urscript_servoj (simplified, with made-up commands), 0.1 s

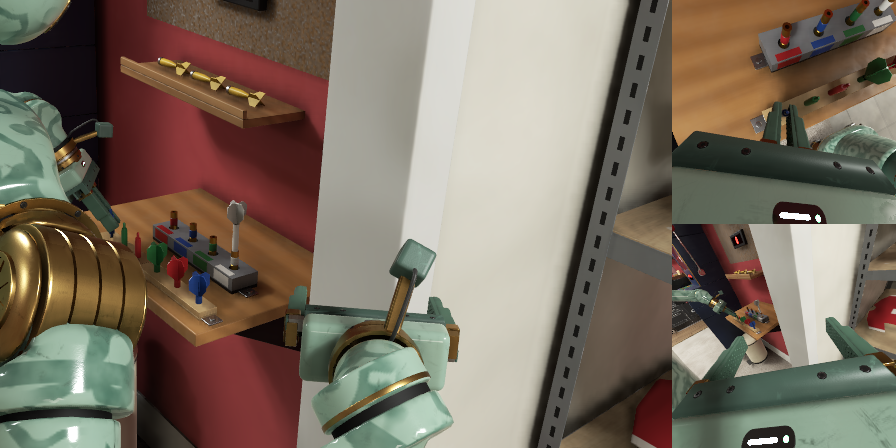R joints -9 38 59 142 -86 81 -54, 367 -302 264, 63 75 -17, 77 -64 0, 110. L joints 75 98 -82 115 -92 41 -33, 465 430 43, 49 -32 -82, -54 -84 0, 9. Torso joints 203. Base. Camera -90 -760 616, 61 69 -39, 77 -63 9
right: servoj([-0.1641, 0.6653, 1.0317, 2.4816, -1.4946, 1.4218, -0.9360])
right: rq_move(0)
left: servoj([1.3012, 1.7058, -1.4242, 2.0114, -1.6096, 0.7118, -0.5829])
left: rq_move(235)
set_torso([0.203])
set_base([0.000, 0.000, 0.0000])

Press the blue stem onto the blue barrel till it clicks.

right: servoj([-0.1638, 0.6660, 1.0302, 2.4811, -1.4953, 1.4210, -0.9358])
left: servoj([1.3168, 1.6726, -1.3715, 2.0290, -1.6961, 0.7776, -0.4796])
left: rq_move(255)
